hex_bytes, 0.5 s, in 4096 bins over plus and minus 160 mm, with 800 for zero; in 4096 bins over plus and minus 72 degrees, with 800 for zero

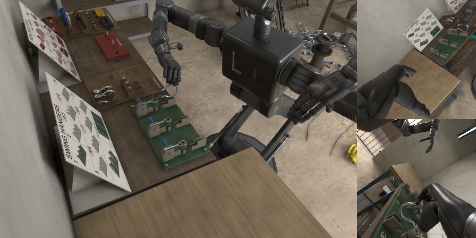R -9 755 942, -3 83 -55, 54 -45 -71, 0, tips 17 37 106, 19 53 108, 6 45 62, -10 43 56, -22 42 51. L 382 549 584, 0 100 0, 98 0 22, 96, tips 15 12 123, 21 -106 124, 4 -106 125, -13 -107 122, -28 -104 102. Base. Camera 861, 2 71 71, 100 -2 0

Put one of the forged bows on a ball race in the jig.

8097DD8308218367DEFFC800800800800800800800800800800800800800800800800800800800800800000800800800800800800800800800800800800800800800800800800
